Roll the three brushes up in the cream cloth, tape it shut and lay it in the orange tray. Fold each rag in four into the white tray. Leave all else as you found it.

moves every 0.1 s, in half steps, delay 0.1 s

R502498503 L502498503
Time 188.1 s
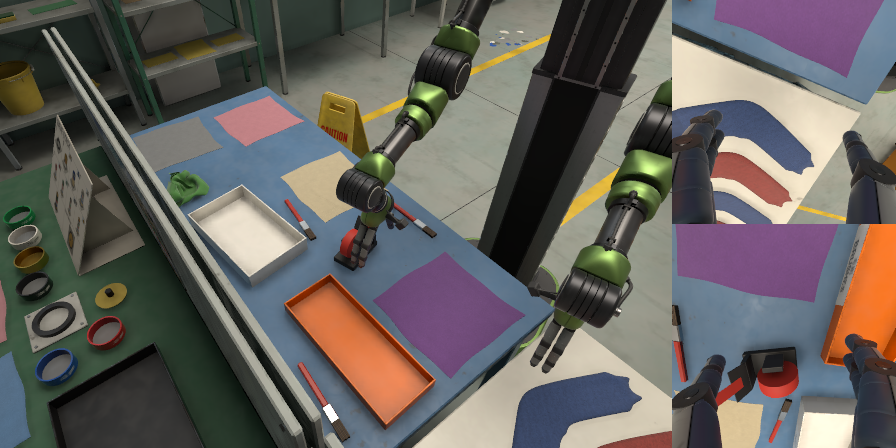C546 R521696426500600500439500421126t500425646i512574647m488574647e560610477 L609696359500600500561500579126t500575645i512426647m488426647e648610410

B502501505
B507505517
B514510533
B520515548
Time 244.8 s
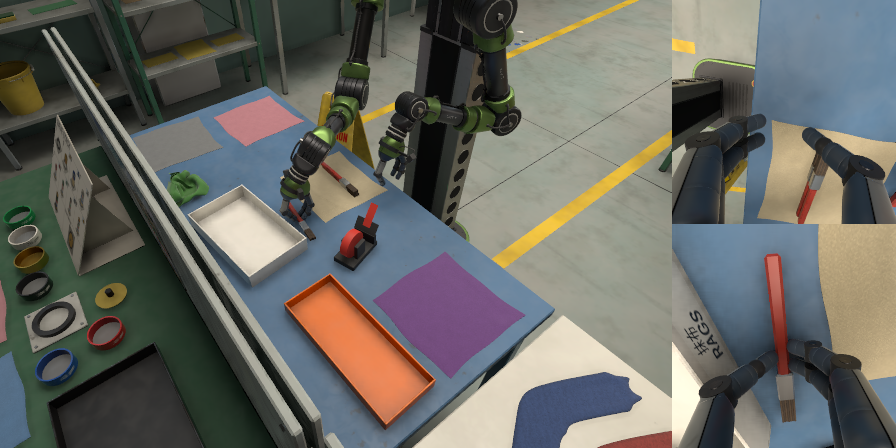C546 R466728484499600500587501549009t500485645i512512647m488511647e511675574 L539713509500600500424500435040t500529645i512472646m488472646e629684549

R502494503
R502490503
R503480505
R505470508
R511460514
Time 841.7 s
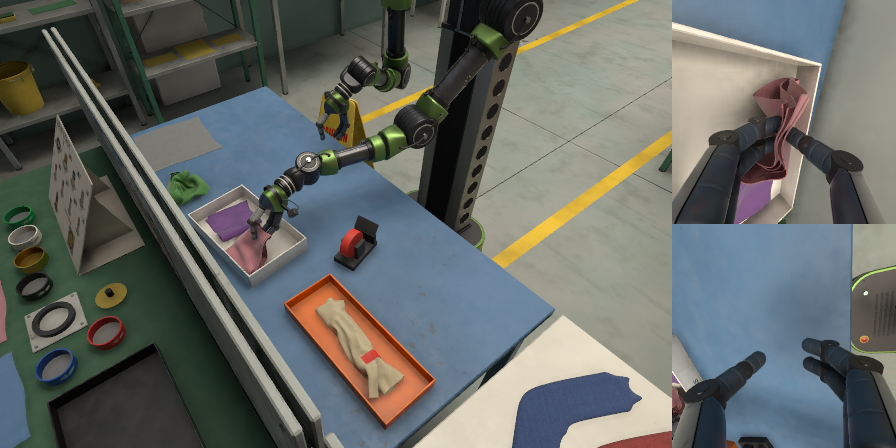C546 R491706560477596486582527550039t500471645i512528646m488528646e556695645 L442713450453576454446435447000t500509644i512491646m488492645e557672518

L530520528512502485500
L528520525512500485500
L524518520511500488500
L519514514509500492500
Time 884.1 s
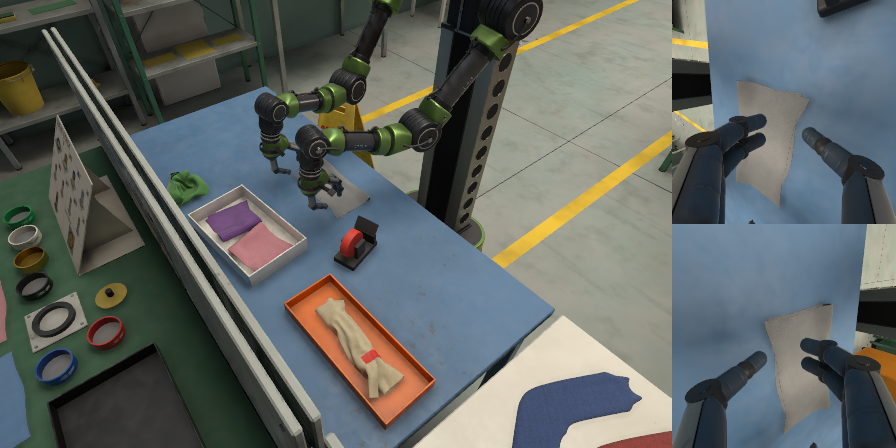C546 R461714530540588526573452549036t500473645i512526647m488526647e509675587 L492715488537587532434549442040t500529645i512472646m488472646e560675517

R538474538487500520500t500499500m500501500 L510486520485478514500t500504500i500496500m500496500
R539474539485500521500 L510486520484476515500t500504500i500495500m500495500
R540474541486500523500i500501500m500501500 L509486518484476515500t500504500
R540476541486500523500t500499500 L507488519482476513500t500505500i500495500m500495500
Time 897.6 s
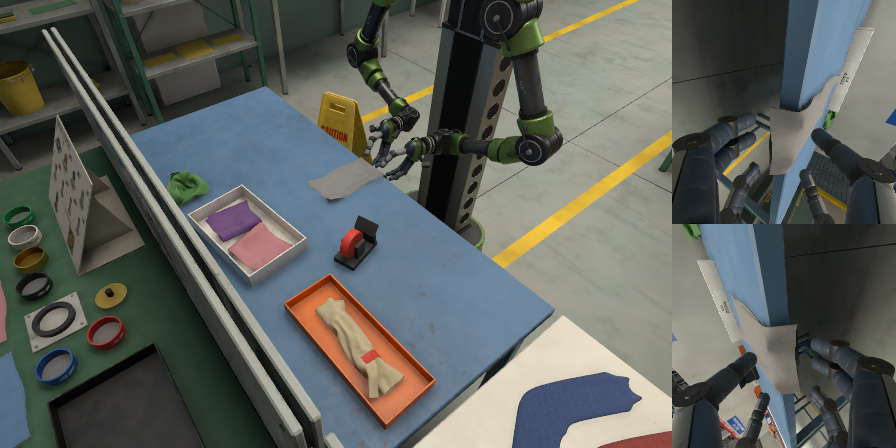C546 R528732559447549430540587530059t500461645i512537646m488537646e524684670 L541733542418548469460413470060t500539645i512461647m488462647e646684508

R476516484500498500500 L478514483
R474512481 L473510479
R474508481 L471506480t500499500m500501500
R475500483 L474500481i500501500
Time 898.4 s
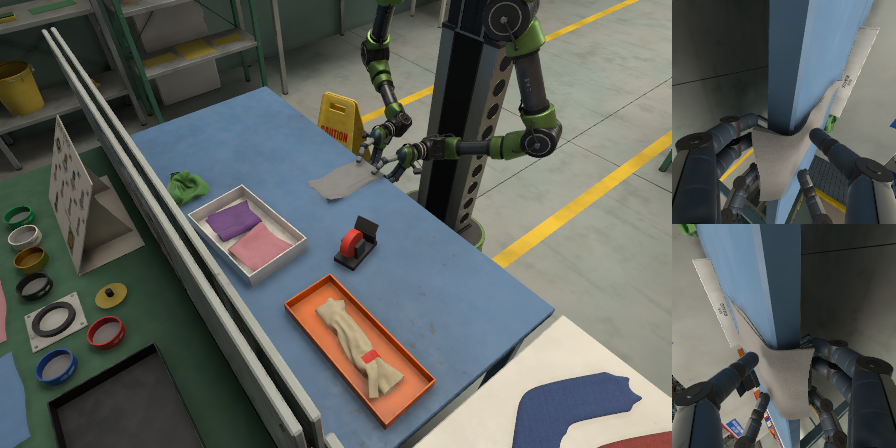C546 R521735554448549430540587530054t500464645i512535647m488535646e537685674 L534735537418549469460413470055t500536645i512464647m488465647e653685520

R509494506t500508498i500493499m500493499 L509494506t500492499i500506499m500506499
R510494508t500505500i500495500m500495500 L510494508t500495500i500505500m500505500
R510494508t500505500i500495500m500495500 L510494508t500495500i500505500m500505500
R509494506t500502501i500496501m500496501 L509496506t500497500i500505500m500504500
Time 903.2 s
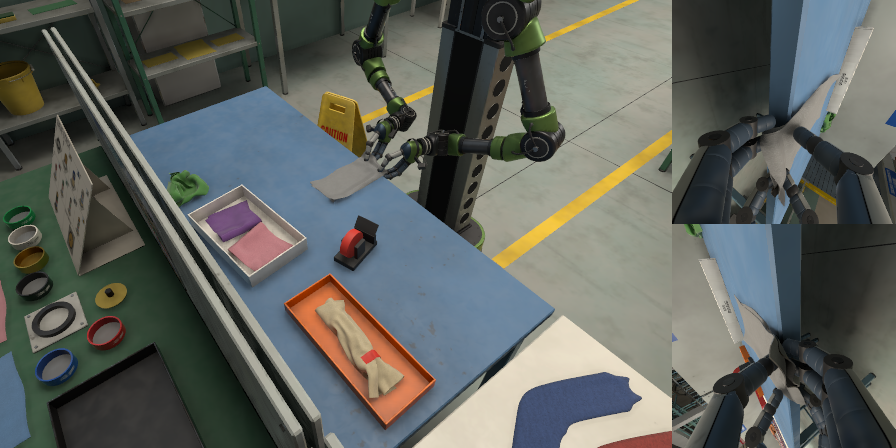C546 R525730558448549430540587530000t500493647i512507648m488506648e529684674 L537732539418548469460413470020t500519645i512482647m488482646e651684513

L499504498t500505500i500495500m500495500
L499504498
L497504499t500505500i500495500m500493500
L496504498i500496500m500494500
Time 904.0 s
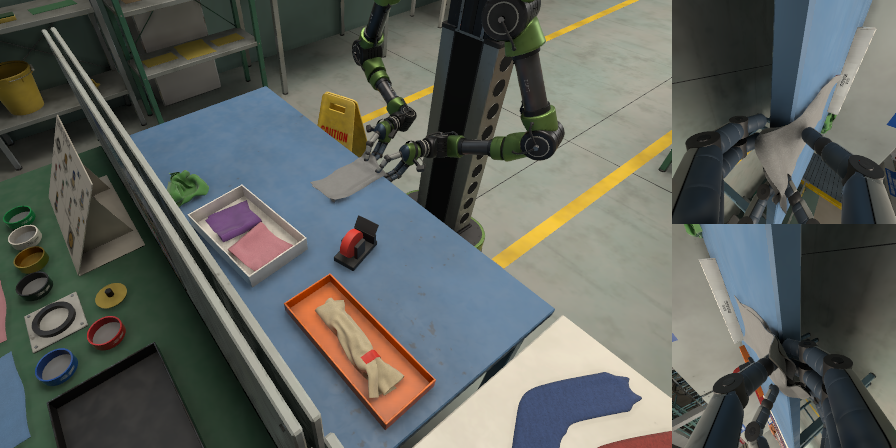C546 R525730558448549430540587530000t500493647i512507648m488506648e529684674 L536733539418548469460413470040t500529645i512472647m488471646e652684515

L496504498t500505500i500495500m500496500
L495504496
L495504496t500505500i500495500m500496500
L495504496
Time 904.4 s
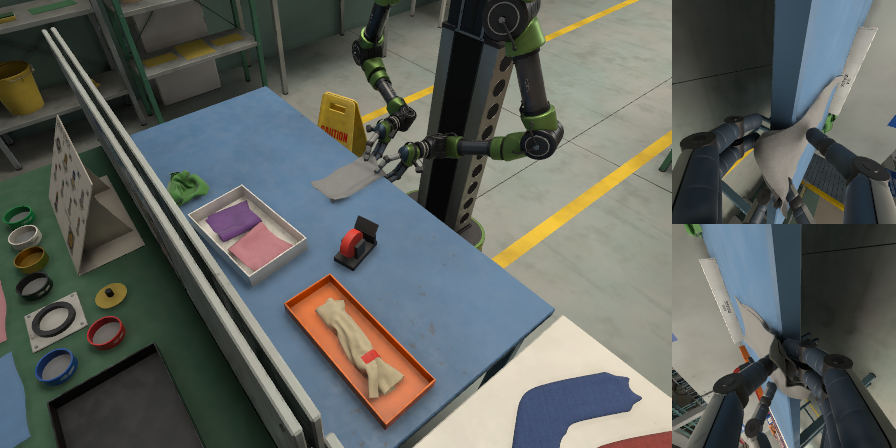C546 R525730558448549430540587530000t500493647i512507648m488506648e529684674 L535734538418548469460413470049t500533645i512468647m488467646e652685517

Lt500503500i500497500m500497500
L499502498
hold
hold
L500500500
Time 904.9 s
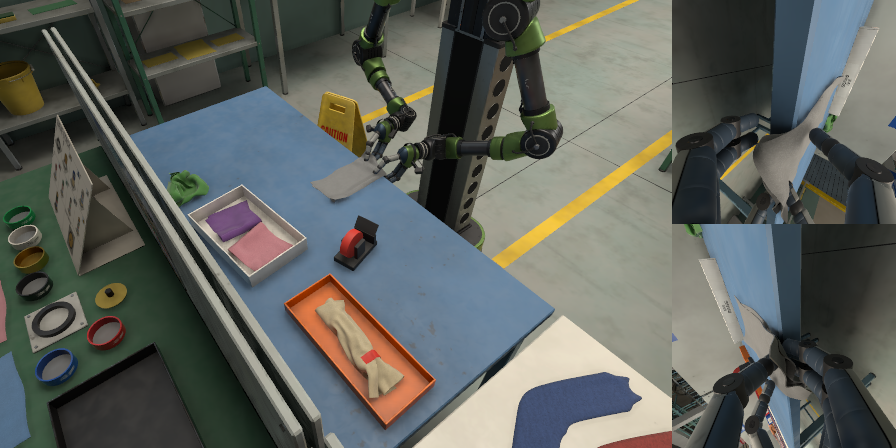C546 R525730558448549430540587530000t500493647i512507648m488506648e529684674 L535735538418548469460413470055t500537645i512465647m488464646e652685518

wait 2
L500500500t500501500i500499500
L499500498t500503500i500497500m500497500
L497502499
L496504498t500504500i500496500m500496500
L493504497t500504500i500496500m500496500
L492506495i500496500m500496500
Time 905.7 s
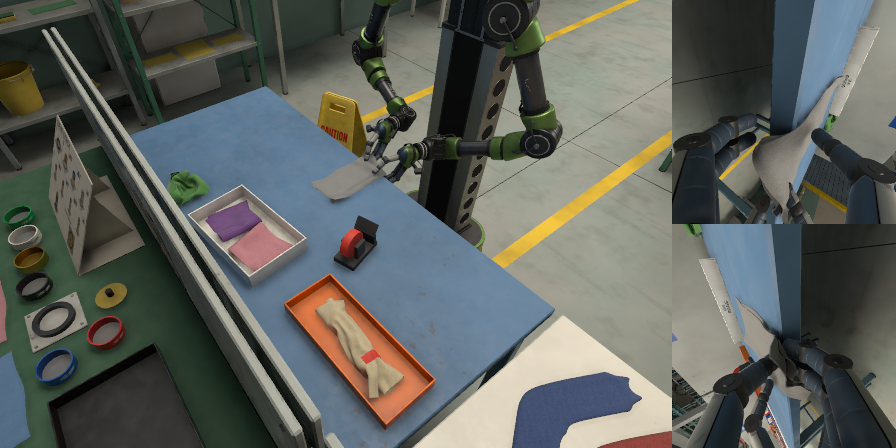C546 R525730558448549430540587530000t500493647i512507648m488506648e529684674 L534735537418548469460413470061t500539645i512462647m488462646e652685519

L487504491
L485502488499498498500i500499500m500499500
L483500487
L484496489t500497500i500503500m500503500
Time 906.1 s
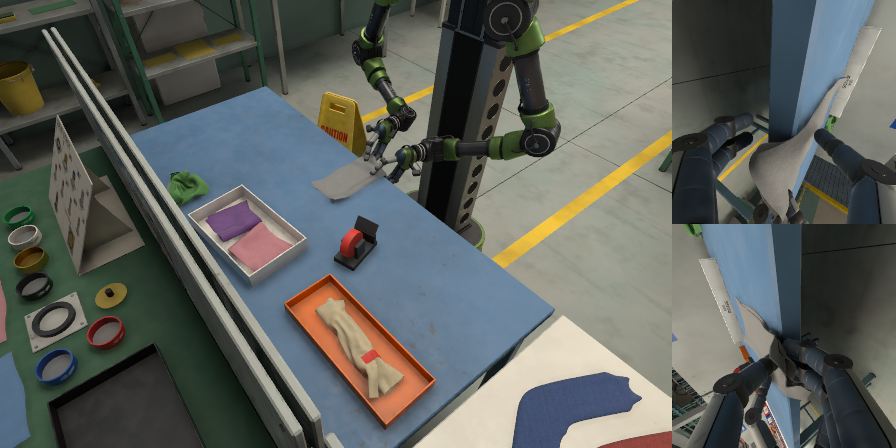C546 R525730558448549430540587530000t500493647i512507648m488506648e529684674 L533736536418548469460413470067t500542645i512459647m488458646e653686522

L489494493t500495500i500504500m500504500
L496492498t500497500i500503500
L504492502t500496500i500503500m500503500
L511492507t500491499i500507499m500507500
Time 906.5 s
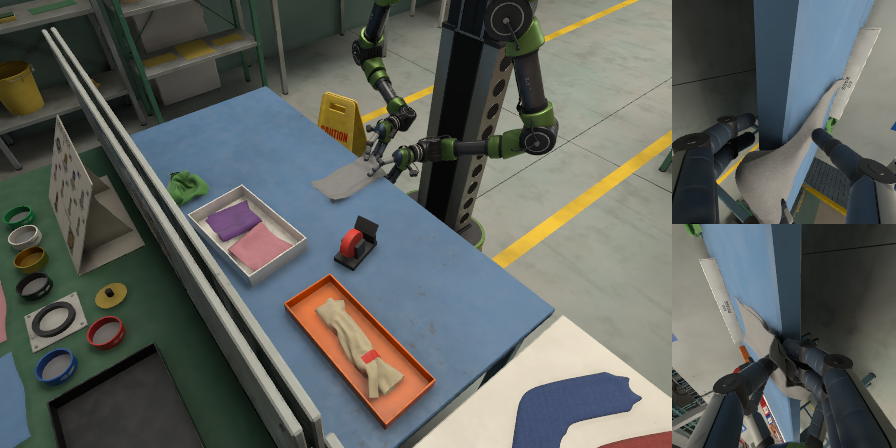C546 R525730558448549430540587530000t500493647i512507648m488506648e529684674 L530735534419549468460413470060t500539645i512461647m488461646e653686524

L516494511t500498500i500501500m500501500
L519496514t500494500i500505500m500506500
L519498514t500499501m500503501
L516498511t500496500i500503500m500503500
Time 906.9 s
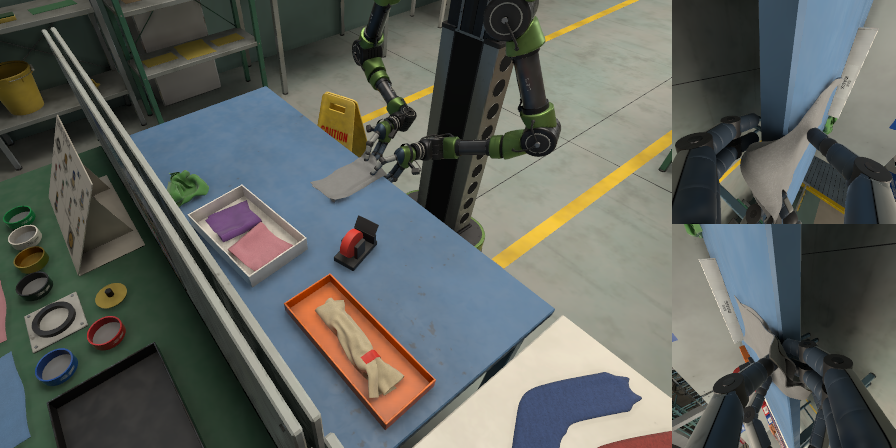C546 R525730558448549430540587530000t500493647i512507648m488506648e529684674 L532734536419549468460413470052t500534645i512465646m488465646e653686521

L515498509t500491498i500507499m500507499
L511496507t500495500i500505500m500505500
L509494506i500505500m500505500
L508494505t500498500i500502500
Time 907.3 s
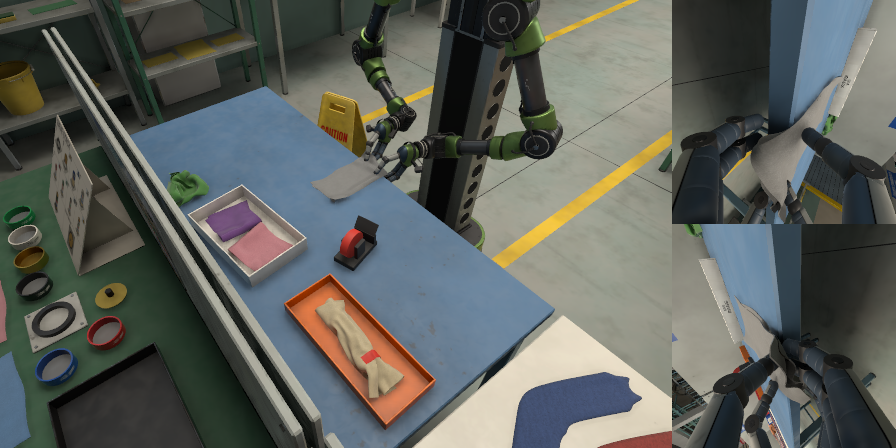C546 R525730558448549430540587530000t500493647i512507648m488506648e529684674 L535734538419549468460413470039t500527644i512471646m488471646e652685517

L506494506t500490498i500507499m500507499
L505494504t500484495i500512497m500512497
L505496504t500484495i500513497m500513497
L504496502t500488496i500511497m500511497
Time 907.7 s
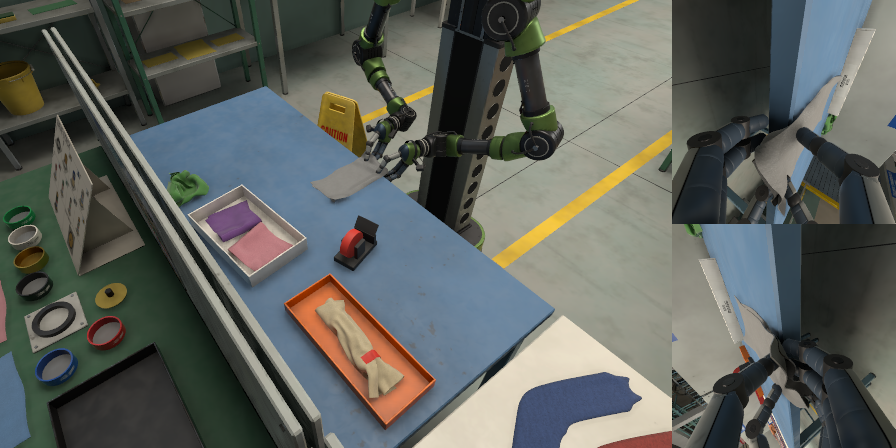C546 R525730558448549430540587530000t500493647i512507648m488506648e529684674 L536733539419549468460413470024t500519643i512477645m488478646e652685515

L504496502t500491497i500508498m500508498
L504496502t500492498i500506499m500507498
Li500505500m500507499
L504496502t500494499i500504500m500506499
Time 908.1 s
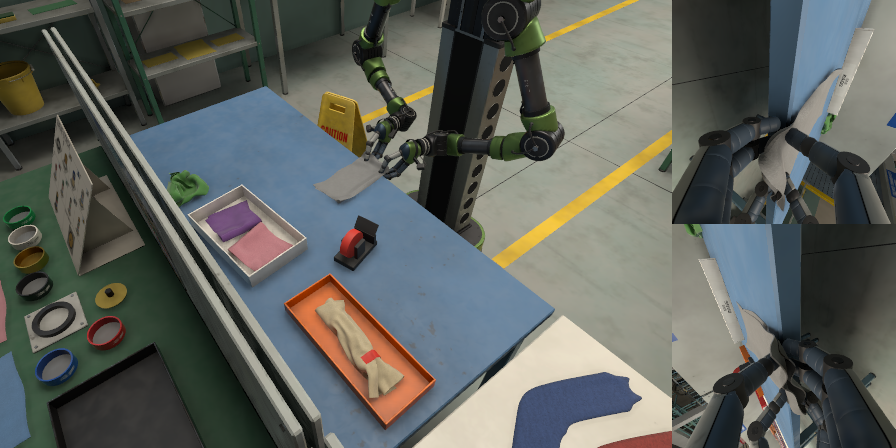C546 R525730558448549430540587530000t500493647i512507648m488506648e529684674 L537732539419549468460413470004t500509640i512489643m488487643e651684514

Lt500495499i500504499m500505499
L504496502t500494499i500505499m500505499
L504496502t500494498m500506499
L504496502t500493498i500506499
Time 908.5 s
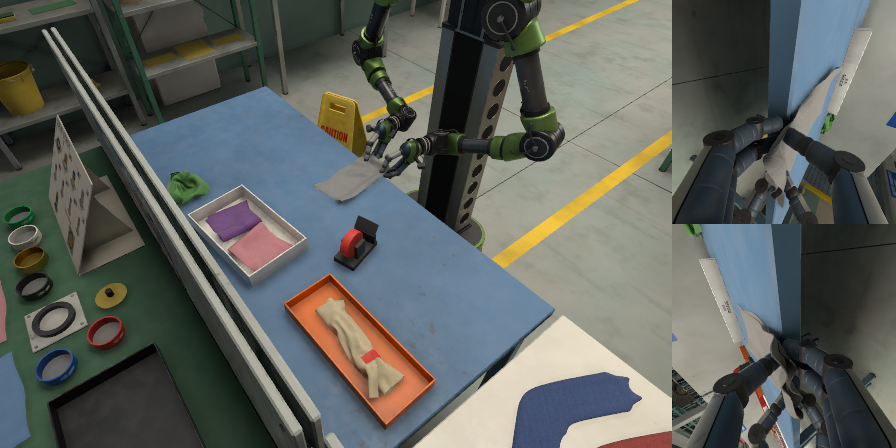C546 R525730558448549430540587530000t500493647i512507648m488506648e529684674 L537731539419549468460413470000t500507641i512490643m488490643e651684513

L502496503t500493497i500506498m500507498
Lt500492497i500506498
L501498502i500507498m500507498
hold
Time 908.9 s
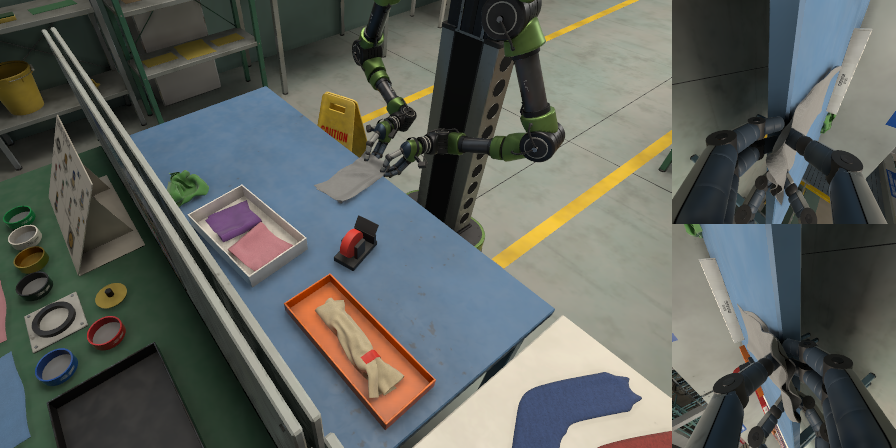C546 R525730558448549430540587530000t500493647i512507648m488506648e529684674 L538731540419549468460413470000t500506641i512492644m488492644e651684512

Lt500492497
Lt500491496i500507497m500508497
L503498501
hold
hold
L500500500
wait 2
R500496500 L500496500502500499500
R499492498502500496500 L499492498505500497500
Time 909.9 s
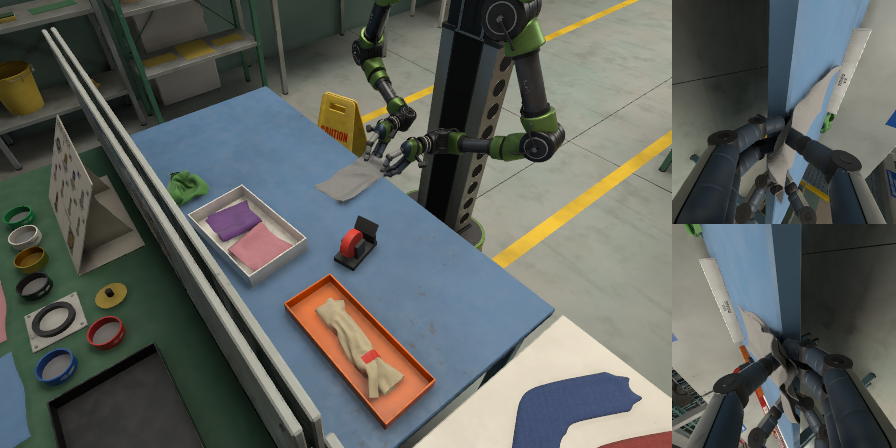C546 R525730558448549430540587530000t500493647i512507648m488506648e529684674 L538730540419549468460413470000t500505642i512492644m488492644e651684512

R495484496506498491500 L497484495507498493500
R494476494510496486500 L494476494510496489500t500491496
R490470492514496484500t500520489i500483492m500485493 L490470492514496484500
R487466487514496481500t500516492i500486494m500489495 L487466491516496480500i500508497
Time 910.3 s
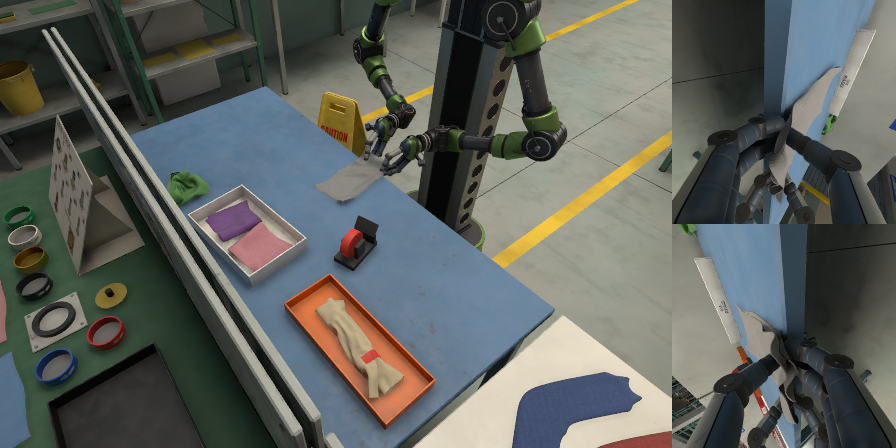C546 R525729557450553431543584533000t500494647i512508648m488506648e530683676 L537728539421553469457416466000t500505642i512492644m488492644e653683513

R482466483517496478500t500512495i500489496m500491496 L484468486518496477500m500508497
R479470482518496477500i500488496 L483468485518496477500t500491496
R478470481520496476500i500489496m500491496 L482470483520496476500
R477470479520496476500 L481470481521496477500t500490496
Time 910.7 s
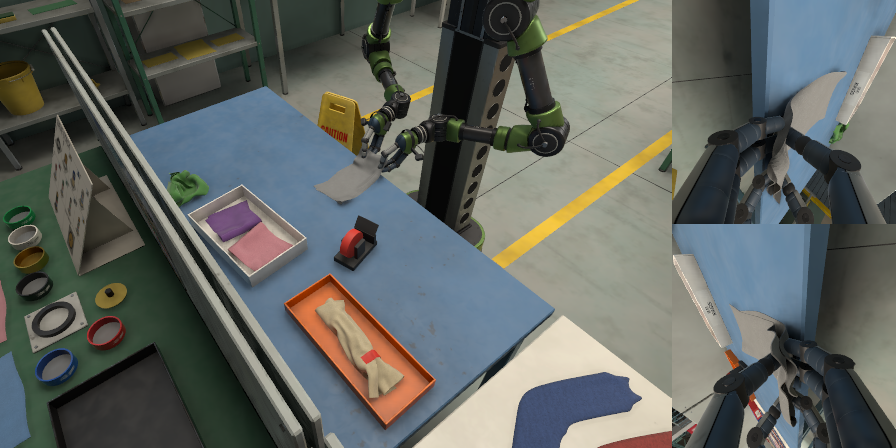C546 R522724555459565436552574542000t500493647i512508648m488507648e540682681 L535724537429565473448426457000t500505642i512492644m488492645e657683519

R476472477520496476500 L478472481521498477500m500509497
R475472476518496477500 L477474479521498477500t500490495
R474474474518496477500 L476476477520498476500i500509496m500510496
R474478474520496476500 L474478478520498476500t500490495
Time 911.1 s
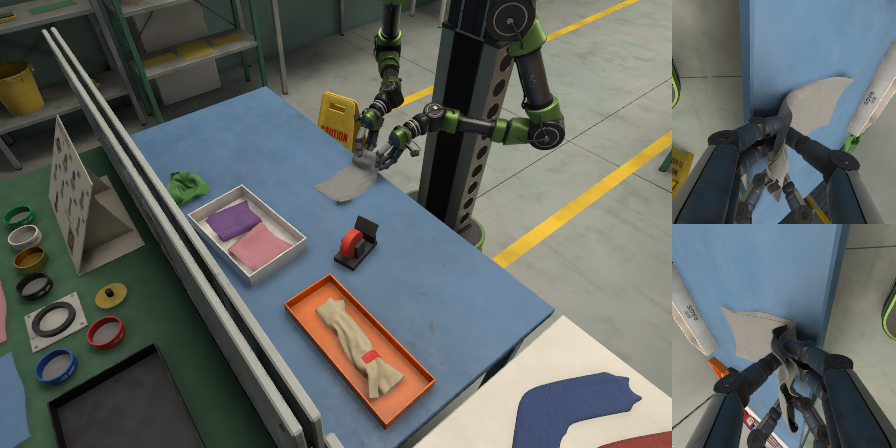C546 R519720552469577443560562551000t500493647i512508648m488507648e552684677 L532720535438576480440438449000t500505643i512492645m488492645e659684529

R474482474520496476500 L474482478520498476500
R474484474522496474500 L474484478523498476500
R475486476522496474500 L476486477523498476500
R475488476522498474500 L477488479523498476500
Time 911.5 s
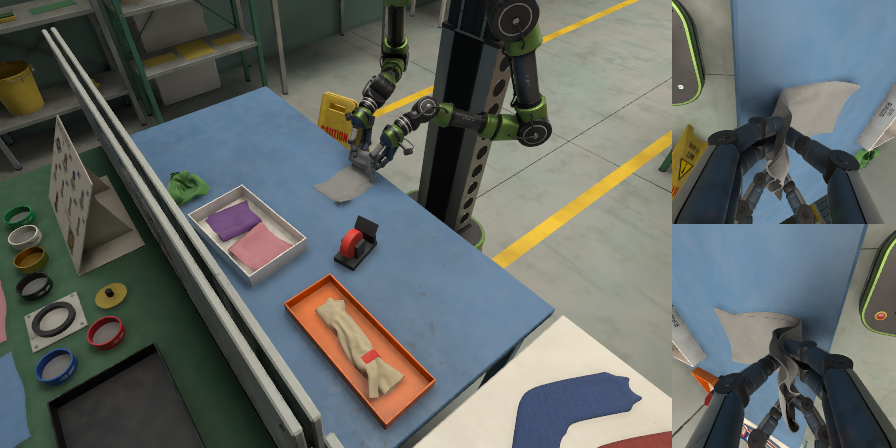C546 R514716547483587454568544559000t500493647i512508648m488507648e558689665 L528716530452587490433456440000t500505643i512492645m488492645e651689540

R477490474520498476500 L477490479520500476500
R477490474520498476500 L477492479520500476500
R475492476523496476500 L477492479520498476500
R475494476523496476500 L477494479522498474500
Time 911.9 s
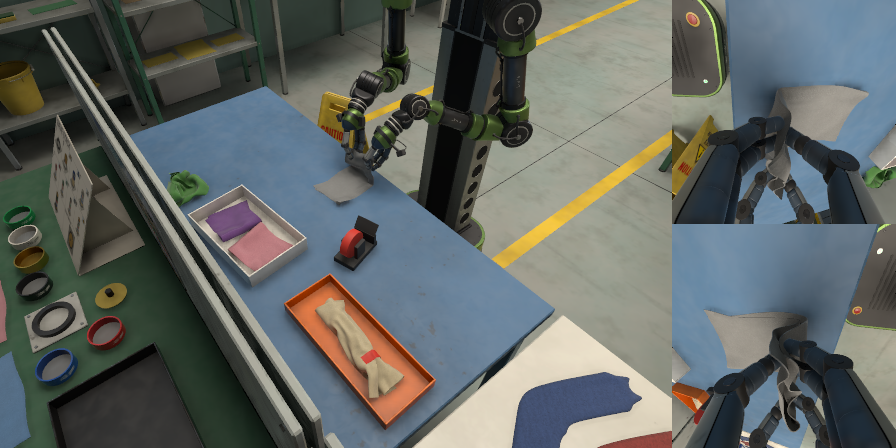C546 R510715543497594465572526564000t500494647i512508648m488507648e556694649 L524715527465594502428474435000t500505642i512492645m488492645e638693545

R472496475523498476500 L477494479522498474500
R474498474523498476500 L476498477523498476500
R474500474523498476500t500513494i500488495m500490496 L476500477521498477500
R474500474523498476500t500512494i500489495m500491496 L476502477521498477500
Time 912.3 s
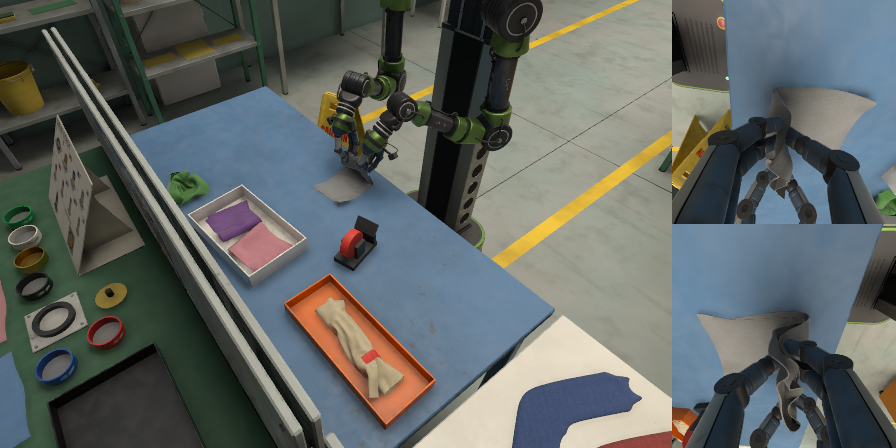C546 R506714539510597476573510567000t500494647i512508648m488507648e549696633 L521714524477596513427491432000t500505642i512492645m488492645e622696544

R472502475521498477500 L476504477520498476500
R472504475521498477500 L476506477522498474500
R472508475521498477500 L475508476523498476500
R471510473523496476500 L475510476521496477500
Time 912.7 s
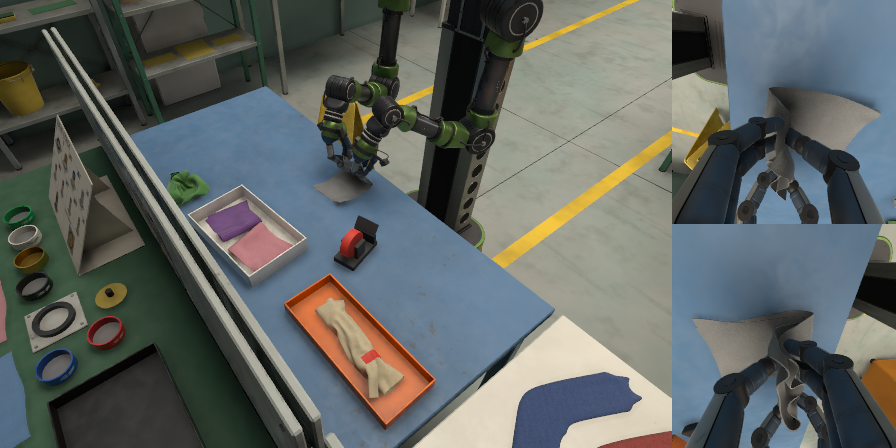C546 R502715535523597489572490568000t500494647i512508648m488507648e541695618 L517715520490596525428510431000t500505642i512492645m488492645e608696540

R470514472523496476500t500512495 L474514474521496477500
R470518472521496477500 L472516475521496477500
R470520472520496480500 L474520474522496479500
R471522473519496481500 L475522476520496480500
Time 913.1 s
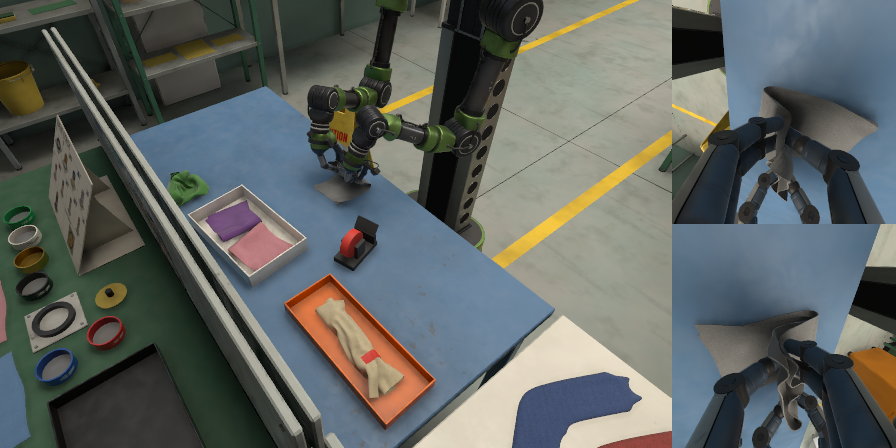C546 R496718530539592504567469567000t500494647i512508648m488507648e532692606 L512718515504592539433532433000t500505642i512492645m488492645e595694535

R474522474517496482500 L476522477517496482500
R479520478516496485500t500513494i500488495m500490496 L478520481514496484500
R483516485512496490500t500512494i500489495m500491496 L485516484510496489500
R489510490 L492510491507496493500
